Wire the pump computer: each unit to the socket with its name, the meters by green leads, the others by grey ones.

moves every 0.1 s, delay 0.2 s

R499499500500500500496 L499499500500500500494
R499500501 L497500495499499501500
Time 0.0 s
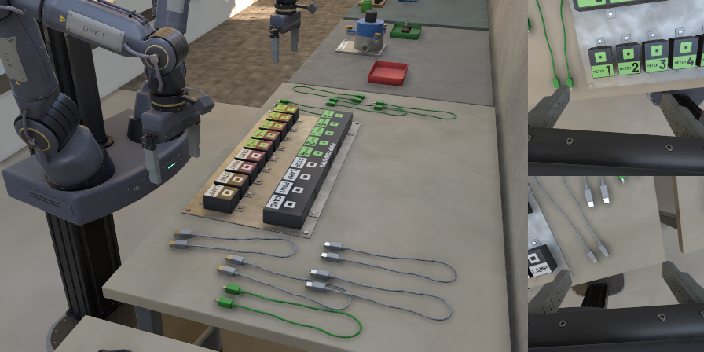C530 R452633480500600500450500414110e380549495 L511633656500600500449500414110e440548637

R499501502500500501487 L494501487498498502479
R500503504501499502500 L490504472495495504500
R502504506502498503473 L486506457493493506475
R503506509502498504500 L482508446492492509500
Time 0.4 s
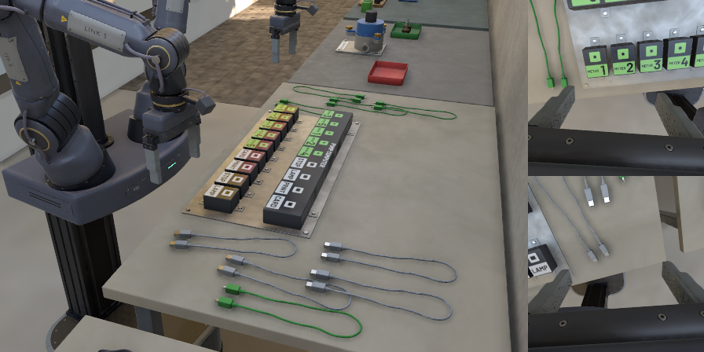C530 R452633481499600500450499414102e380549495 L510634653498600498451497413091e440548637

R504507512502498505479 L480509442492492511480
R505508514503497506500 L479509442493493513500
R506510516504496507478 L478509440494493514480
R507512517504496508500 L478508440496494515500
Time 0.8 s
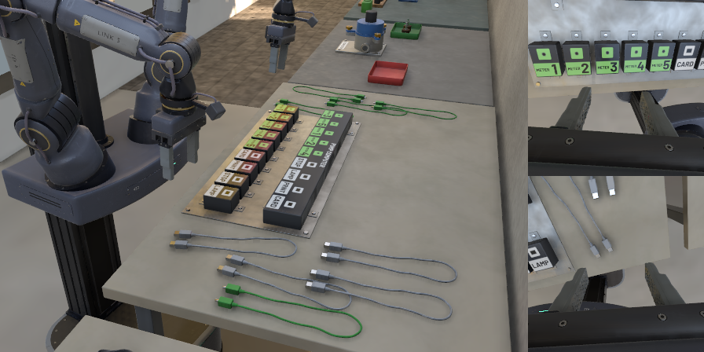C530 R454636485492600503452499412063e385550494 L504637631486598486463482409055e440548637

R507512518504496509487 L478508441497496516489
R507512518504496509500 L479507444499497516500
R507512519504496509495 L479508444502498517500
R507512518504496508500 L479508445505499516500
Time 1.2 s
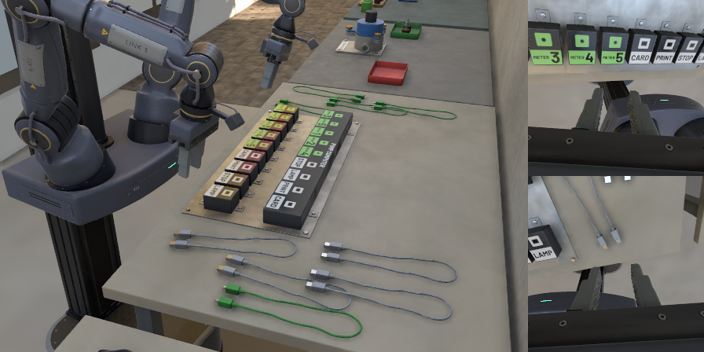C530 R457641492480598508458498409036e396552493 L495641606466592480475471408030e447550637

R508511518504496508500 L479508444506499516500
R507511518504496508500 L479507444508499515500
R506511518504496508500 L480507446509499514500
R506510516504496508500 L479507445511499512500
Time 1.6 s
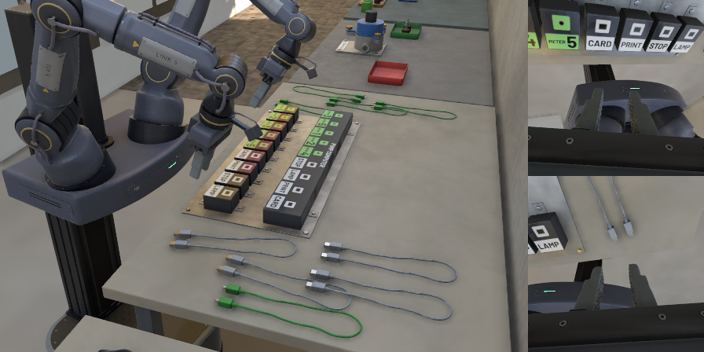C530 R461646499467594511463499407031e408557493 L487645583446583486483473405030e463554632

R506509514503497507500 L480508445512498510500
R504507511503497505500 L481508446513497509500e530523457
R503506509502498504500 L482508449512497507500e525523456
R502504507502499503500 L485506458510498505500e517519462
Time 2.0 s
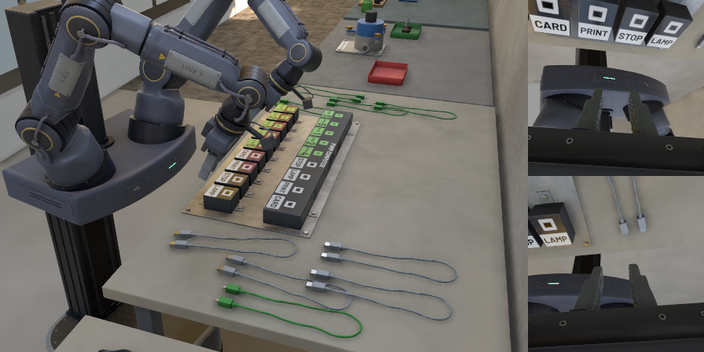C530 R464650506457589514468499405031e418562495 L480648560432574498488487402030e479562617

R501502505501499502500 L489504469507498503500
R500501503 L493502484504498501500
L497500495
R499499501500500500500 L499499500500500500500
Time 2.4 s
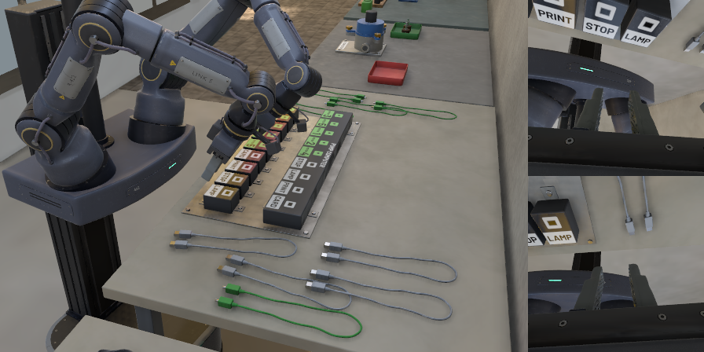C530 R465652508453587515470500405031e422565495 L475650544427568506492500400030e486570602

hold
hold
B499496503
B497484512
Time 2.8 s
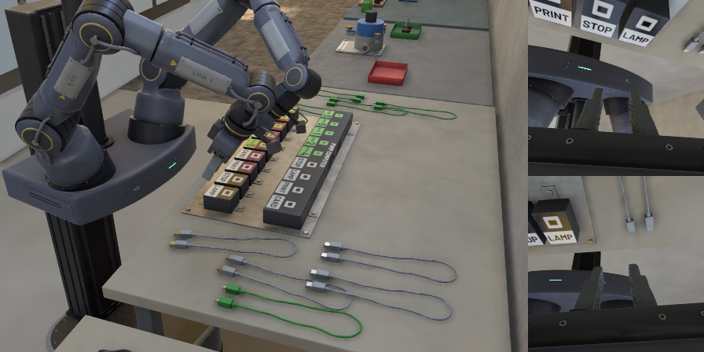C530 R465652508453587515470500405031e423565495 L474650543427568506492500400030e487570600

R498500500 B494468525
B492455535
B490446541
B490443544
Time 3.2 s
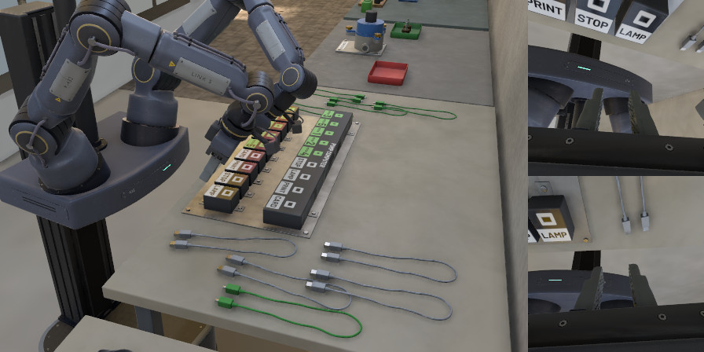C530 R463652506452587512475500403031e421565492 L470651541427568502497500400030e481570599

B490444544
B492453536
B494464527
L500500501 B497480516
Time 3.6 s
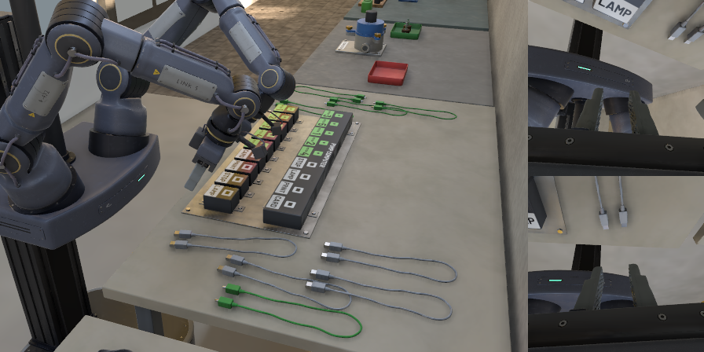C530 R455652497451587507487500401031e417565479 L459650533427568493509500400030e463570592

hold
hold
hold
hold
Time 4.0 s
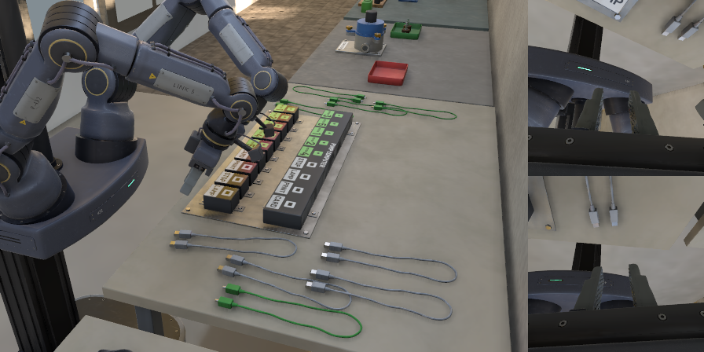C530 R454652494451587505491500400031e416565473 L456651530428568491513500401030e456570588

hold
hold
hold
hold
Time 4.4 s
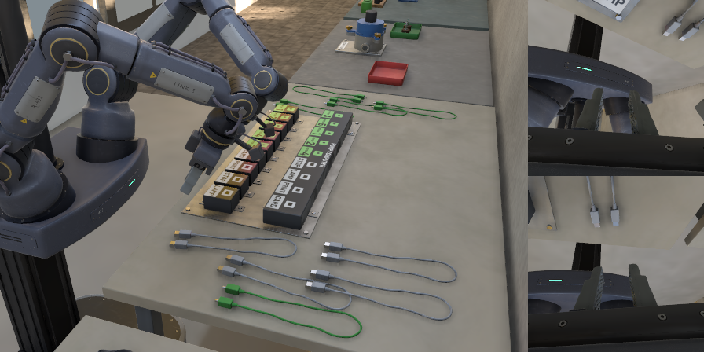C530 R454652494451587505491500400031e416565473 L456650530428568491513500401030e456570589

R498507500500500501500
R497516500500500503500
R496530499501500507500
R495541499501501509500
R493548498501501510500
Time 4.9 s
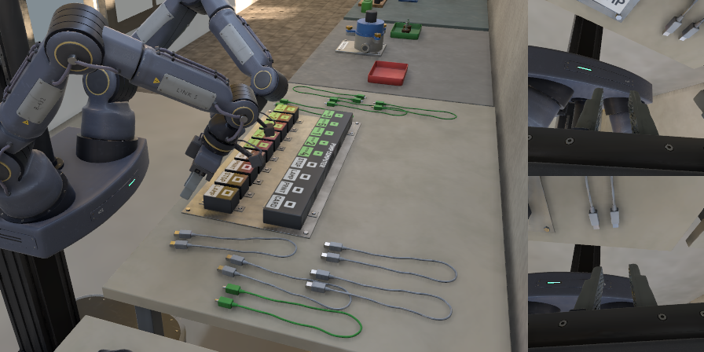C530 R454657494448585505491500400031e417567473 L456650530428568490513500401030e456570588

R493546499501500510500
R495535499501500508500
R497523500501500505500
R498510500
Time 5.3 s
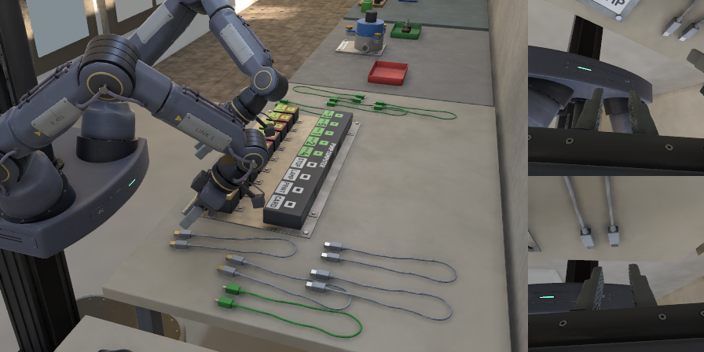C530 R451676494436576506490500400031e429579473 L456651530428568490513500401030e456570588

hold
hold
R499499500
hold
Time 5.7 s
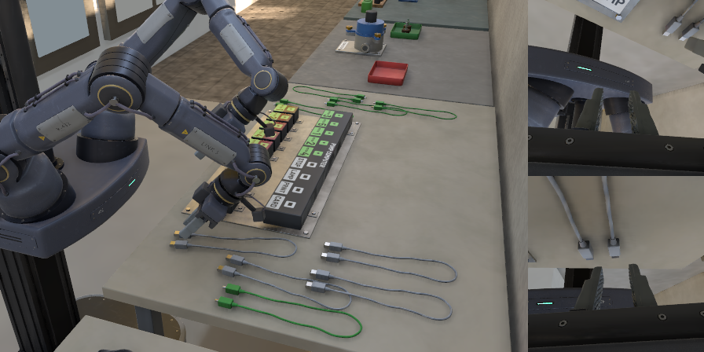C530 R451680494434574507490500400031e433585474 L456650530428568490513500401030e456570589

hold
R499499500
hold
R498499500
hold
R499499500
hold
R497503501500500503500
R493510501500500507500
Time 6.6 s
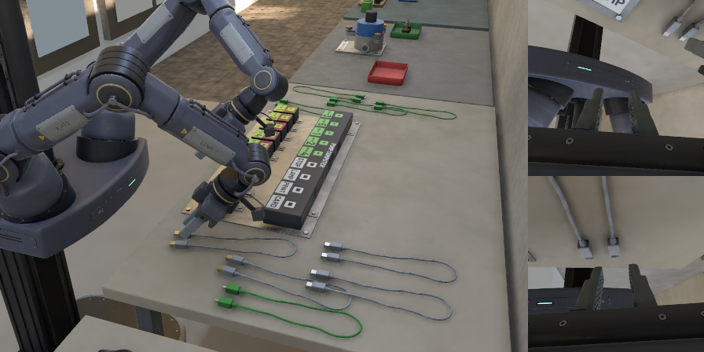C530 R451680493434575507490500400031e432584473 L456651530427568490513500401030e456570589

R492516501501501509500
R492518501501501509500
R493517501501500507500
R496513501
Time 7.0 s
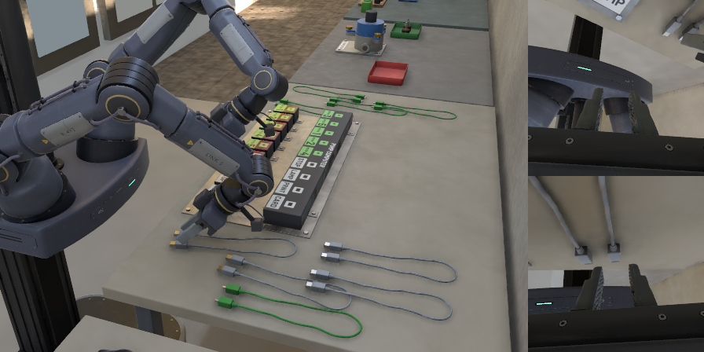C530 R449684494427568508489500401031e435590474 L456651530428568490513500401030e456570589

R498507500
R499503500
R499501500500500500470
hold
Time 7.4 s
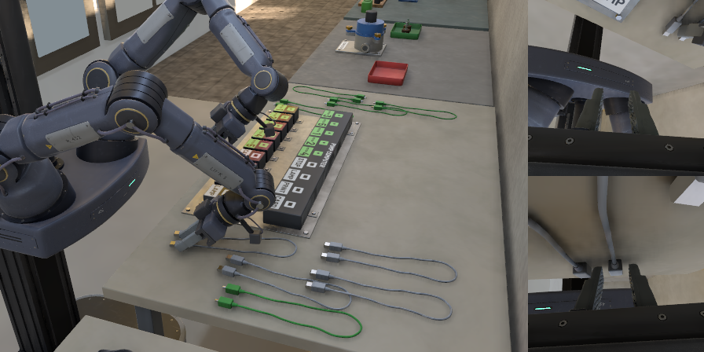C530 R448689494424564508490500401031e438596474 L456651530428568490513500401030e456570589

hold
hold
hold
hold
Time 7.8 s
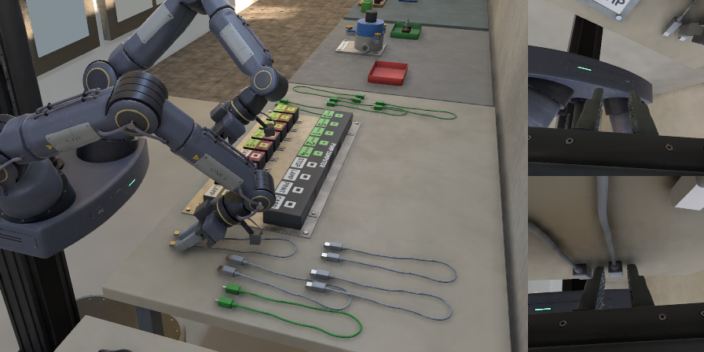C530 R448689494424564508490500401020e439596474 L456651530427568490513500401030e456570589

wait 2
R501496498499500498500 L499500499
R505489495499501496500 L498502498
R513479488498503491500 L497509491500502500500
R523470478497505484500 L495520481500505500500
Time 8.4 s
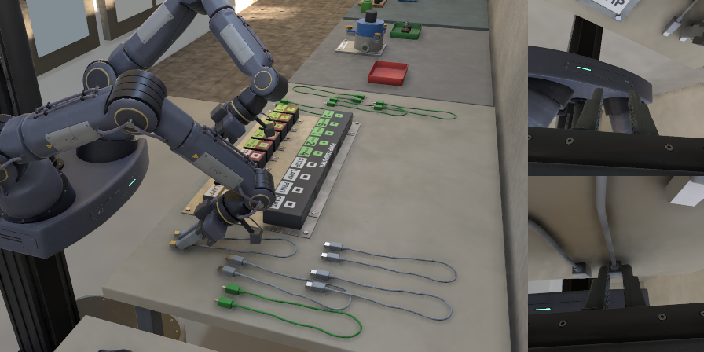C530 R448688494425566508490500401015e438596474 L456651530428568490513500401030e456570588

R535468468496507479500 L494531470500508500500
R543473461495509476500 L493539463500510500500
R549479456494510475500 L493543459500510500500
R551482453494510475500 L492544459500510499500
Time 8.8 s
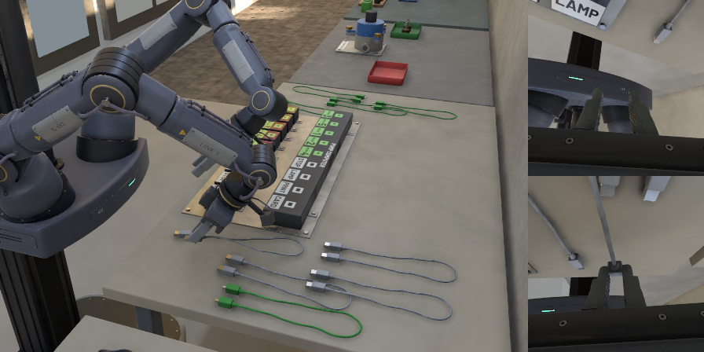C530 R460677484443582510481499402015e431584470 L454660521427568497505500400030e461576581

R552483452493510476500 L493537465500508499500
R549485454493509478500 L495526476500506499500
R541487462493507482500 L497514487499503500500
R529490473495505487500 L498506496
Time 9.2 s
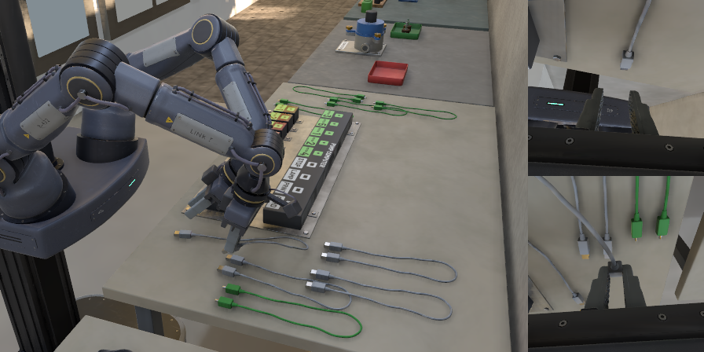C530 R481670464476597508467500406015e425579464 L452677505427568507492501400030e466592561

R517494485497503492500 L499501500
R507497494 L500499501500500499500
hold
hold
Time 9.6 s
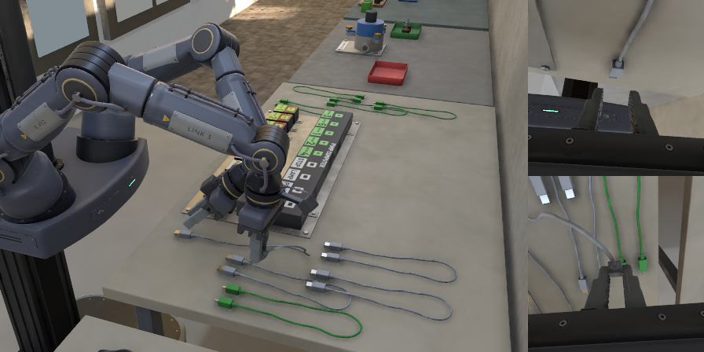C530 R492666454492600504461500408015e424579462 L452680503427568508490500401030e466596557

L499499501
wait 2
R499500503 L498498502
hold
L499499501
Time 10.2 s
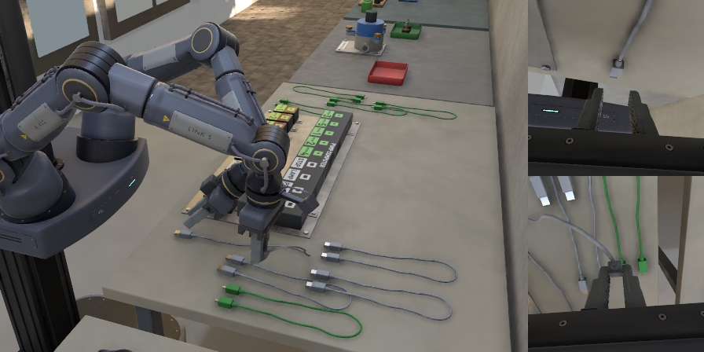C530 R493666454492600504461500408015e424579462 L452679503427568508490500401030e466595557

hold
hold
L495506501501504505500
L492513502501508509500
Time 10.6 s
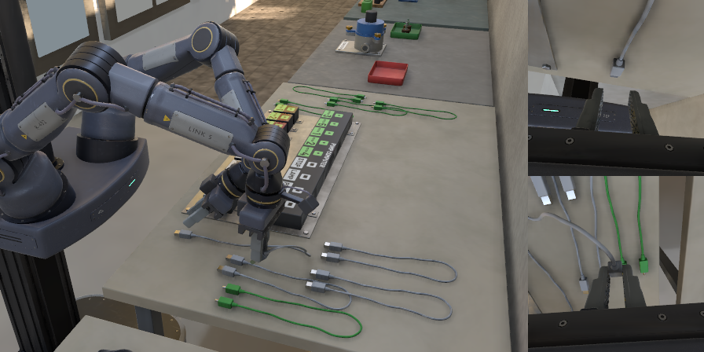C530 R493667455492600504461500408015e424579462 L452679503427568508490500401030e466595557

L491519502502510510500
L493518502501508508500
L494515501
L497511501500501502500
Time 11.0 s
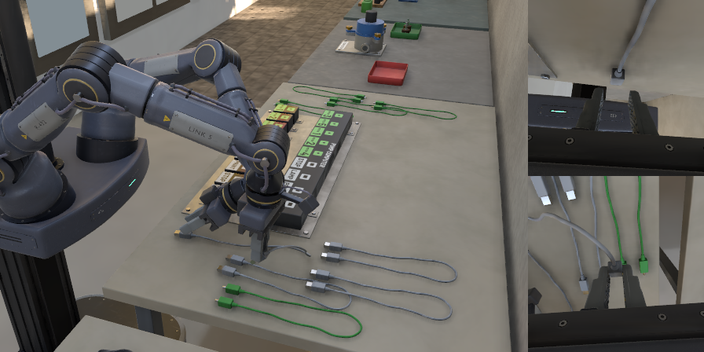C530 R493667455492600504461500408015e424579462 L449685504422560517479500402030e467604553

hold
L500502501500500500470
hold
hold
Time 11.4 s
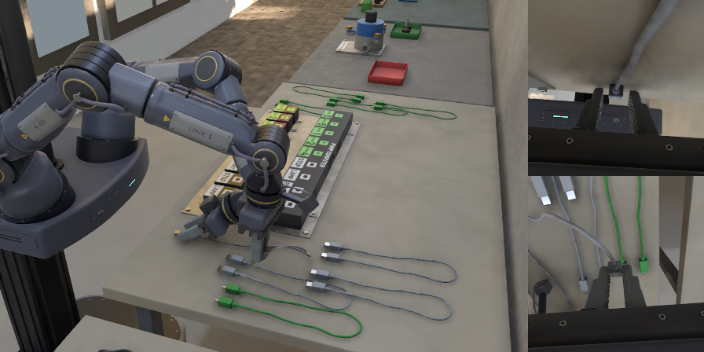C530 R493667455492600504461500408015e424579462 L448689504420557519477500403030e468610550

hold
hold
hold
L499498501
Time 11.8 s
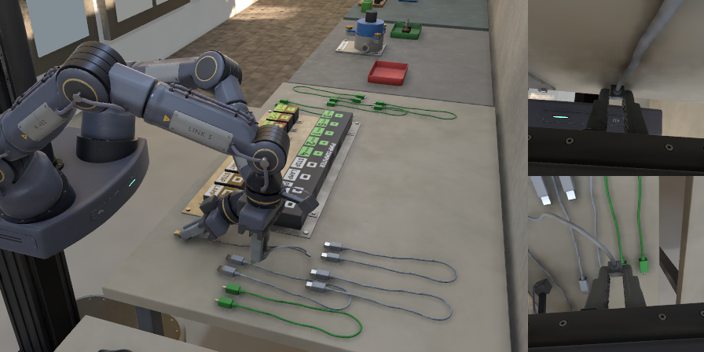C530 R493667455492600504461500408015e424579462 L448689504420557519477500403015e468610550

R497497503499500499500 L501492503498500498500
R496495507499500497500 L505483506496500496500
R494492512498499495500 L512469513492501491500
R491490517497499493500 L520458519487501486500
R488486523496499491500 L525452524483501481500e490439551
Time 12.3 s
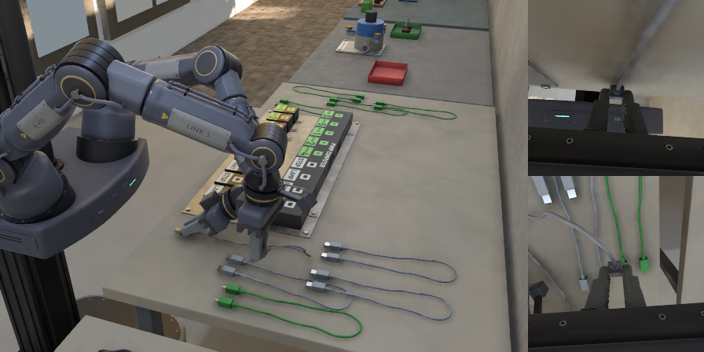C530 R492666456494600503461500408015e423577463 L449686505422560517477498403015e468605553

R487484526496499490500 L527452526482500479500e484443556
R487483528496499489500 L529453526483500478500
R486482528496499489500 L531455527483500477500
R486481529496499488500 L534461531485499476500
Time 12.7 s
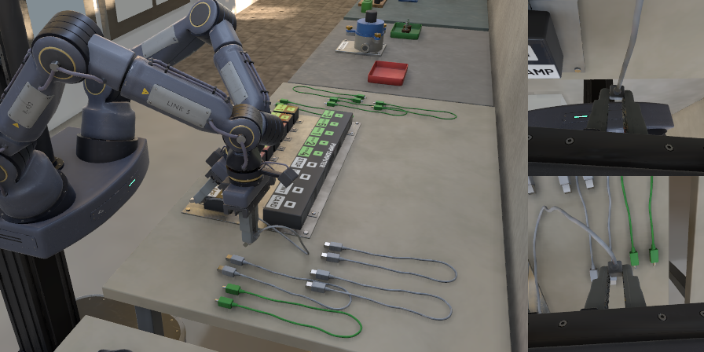C530 R488661464506600498462500407015e414566467 L459668514440580503474483405015e463581572

R486481529495499488500 L538469536487496477500
R486482529495499489500 L542479540489494478500
R486482529496499489500 L545484543491494478500
R485482529496499489500 L545486545494494478500
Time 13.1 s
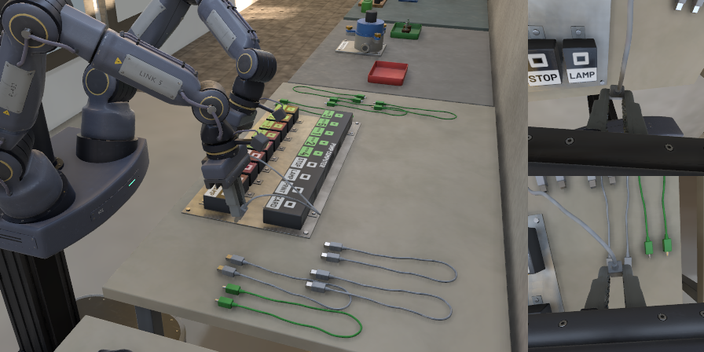C530 R482654476523597492464501407015e402556473 L473652526469594483468473409015e449564594

R485482529495499488500 L545486546496494478500
R486482529495499488500 L545486547497495478500
R486481528495499488500 L546486547499495478500
R486481527496499489500 L546485548501495478500
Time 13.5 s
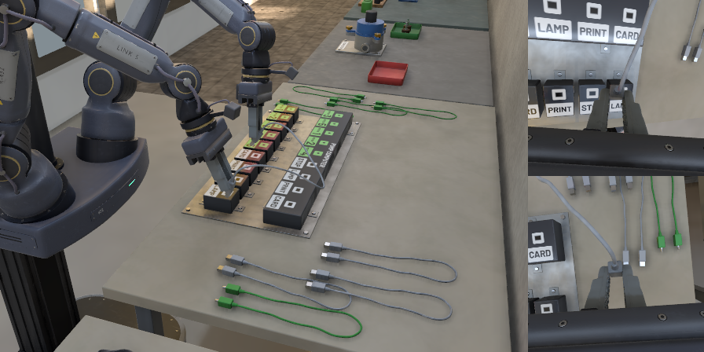C530 R476646488539591486465501406015e390549480 L492646545502596472468474409015e436557607

R486482526496499489500 L545484547503496477500
R488485524496500490500e484495508 L543484547505497478500
R490487520497500492500e488497506 L539485544506498480500
R493491513498500495500 L531489533505498485500
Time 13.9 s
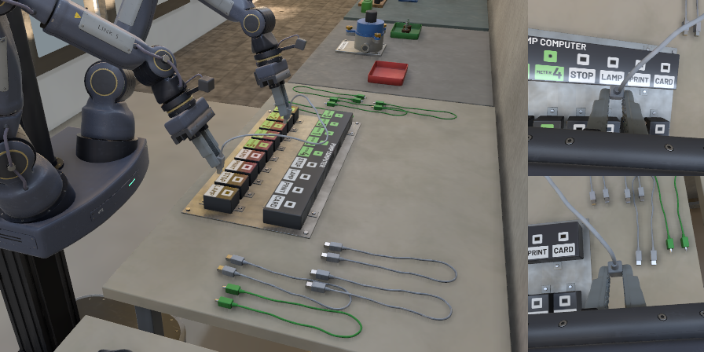C530 R471639499553582482467500406015e380545486 L511640566533591473467485407015e428555613

R494494508499500497500 L520492522504499490500
L509495510502499495500
R498499500500500499500
hold
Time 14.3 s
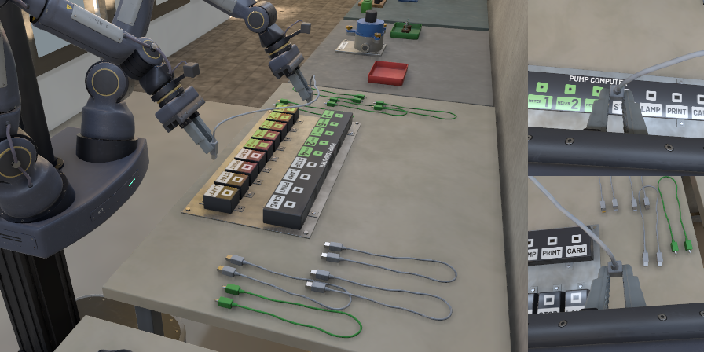C530 R468635506560577479467500406015e376545487 L524636580553583481467499406015e426554615

hold
hold
hold
R499499499
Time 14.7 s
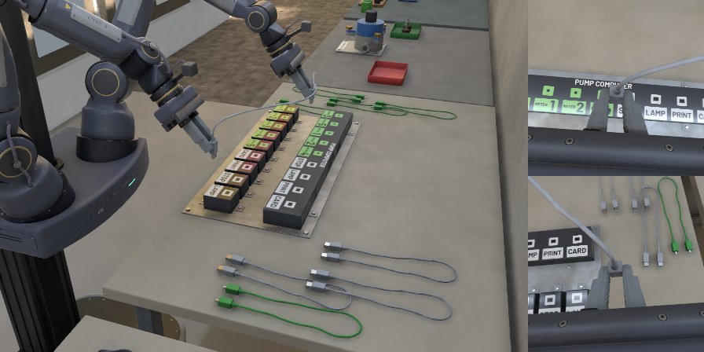C530 R468635506561576479467500406015e376545488 L525635581554582481467500405015e426554615

R498499498 L498500498
hold
hold
hold
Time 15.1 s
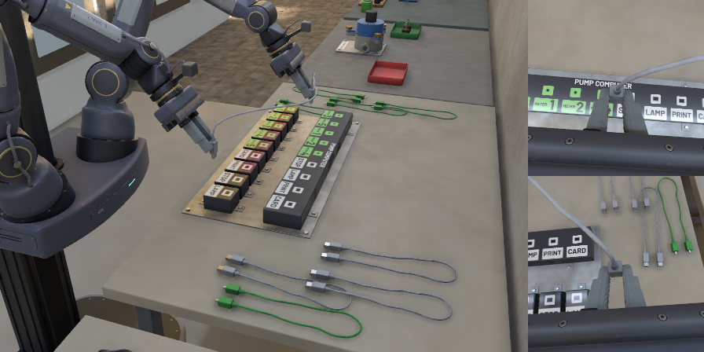C530 R468635506561577479467500406015e376545487 L525635581554582481467500405015e426554615

R500505506 L498504493
R501512514 L497511485
R504522526 L495522473
R506530535 L493530464
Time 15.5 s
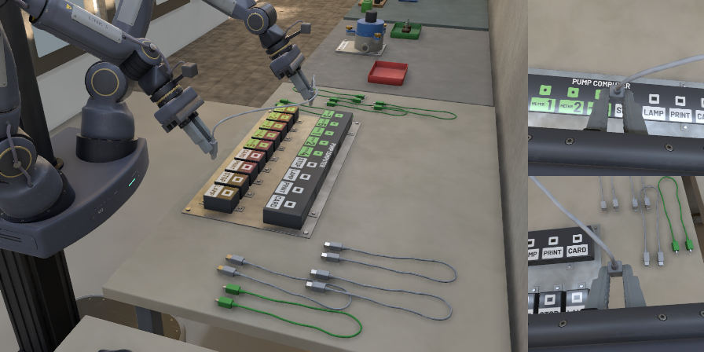C530 R468636507561577479467500406015e376545488 L525637579554582481467500405015e426554614

R506537542 L491536458
R505539541 L491538458
R504542535 L492541463
R503544527 L494543471
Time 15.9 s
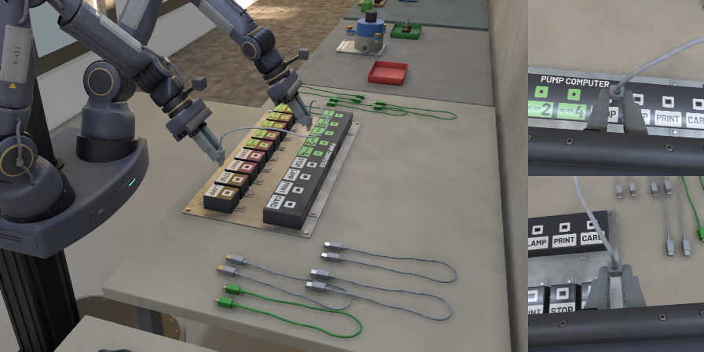C530 R470650522561577478467500406015e386548504 L523650564554582481467500405015e434556607

R502542519 L495541481
R501534511 L497535489
R499524505 L498524495
R498513500 L499513498
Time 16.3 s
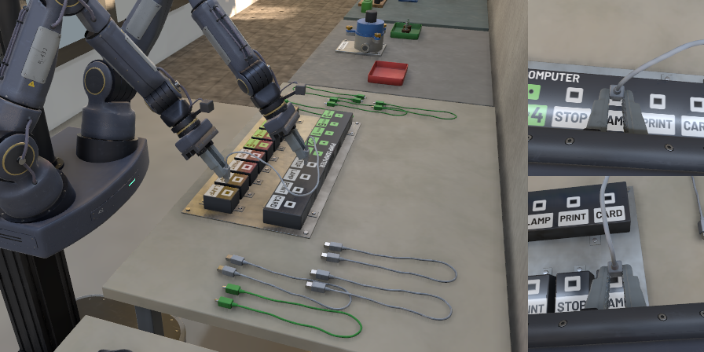C530 R472668533561577479467500406015e395557525 L521667554554582481467500405015e443559589

R498505499
hold
hold
hold
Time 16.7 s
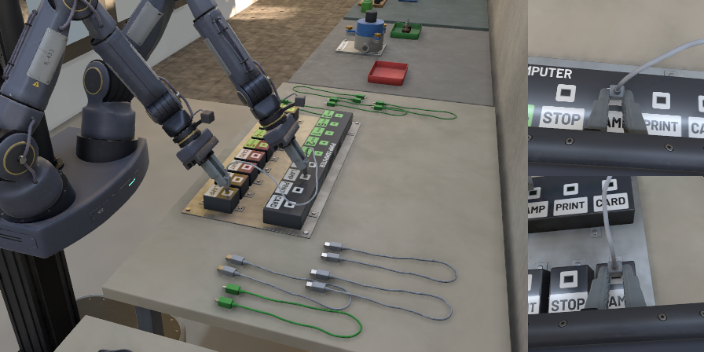C530 R472673533561577479467500406015e396562532 L521673553554582481467500405015e446561580

hold
hold
R499499500 L498500499
R499500500 L499502500
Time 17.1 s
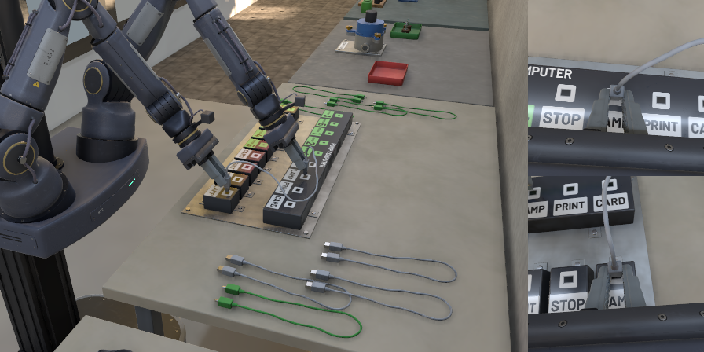C530 R472673533561577479467500406015e396562532 L521673553554582481467500405015e446561580

R499502501 L499504500
R499504501 L499505500
R499505500 L499505500
R499505499 L499505500
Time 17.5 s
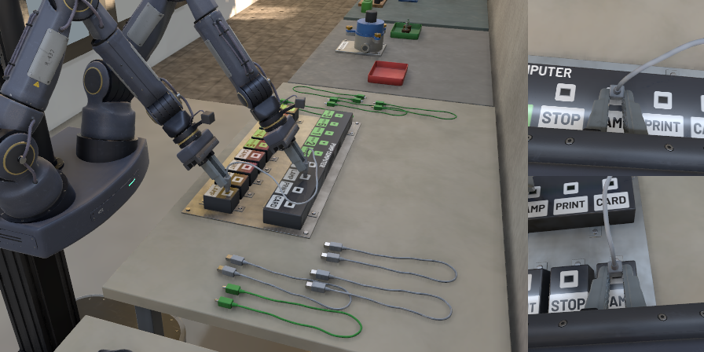C530 R472674534561577479467500406015e397562533 L521674553554582481468500405015e446562579

R499505499 L499505499
R499506499 L499506499
R499507499 L499508499
R499509499 L499509499
